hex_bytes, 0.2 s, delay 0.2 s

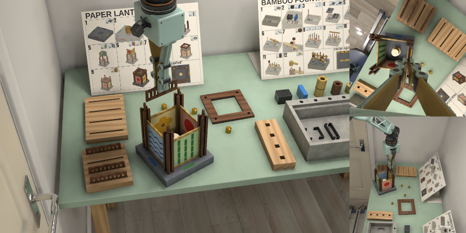R -45 764 1014, 0 100 0, -57 0 82, 4. Base. Camera 1019, -1 66 75, 100 1 0

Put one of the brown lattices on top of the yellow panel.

80180187E800800800FFF800800800
